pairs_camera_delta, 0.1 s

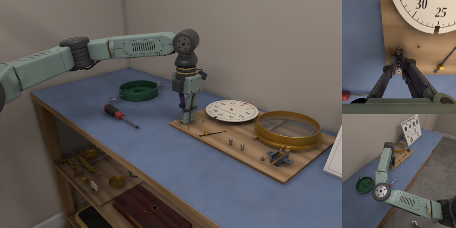R 51 8 960, 2 91 42, 65 31 -70, 12. Base. Camera 444, -3 -90 -42

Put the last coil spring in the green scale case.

position x=+0 y=-6 z=-3 grip=-5 | base forward=+0 left=+0 turn_left=+0.0
